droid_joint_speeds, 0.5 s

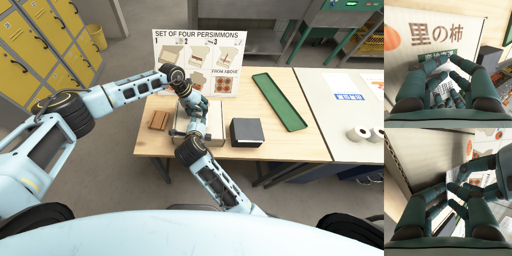R joints -3 -3 -47 110 -44 -77 50, 451 -13 102, 77 -11 -63, 63 -8 77, 0, tips 19 -8 130, 19 4 131, -19 6 131, -19 -6 131. L joints 67 20 -82 72 -91 61 -45, 523 -23 95, -1 -48 -88, -1 -88 48, 2, tips 19 10 131, 19 -8 130, -19 -7 130, -19 10 131. Torso joints 751. Base. Camera 121 3 636, 51 2 -86, 3 -100 0

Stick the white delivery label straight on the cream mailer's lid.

[0.00, 0.00, 0.00, 0.00, 0.00, 0.00, 0.00, 0.96, 0.000, -0.018, 0.003, 0.000, 0.024, 0.006, 0.000, 0.027, 0.008, 0.000, -0.024, 0.007, -0.03, 0.00, -0.01, 0.00, -0.02, -0.03, 0.00, 0.94, 0.000, 0.000, 0.000, 0.000, -0.004, 0.003, 0.000, -0.004, 0.003, 0.000, 0.000, 0.000, 0.000, 0.000, 0.000, 0.000]
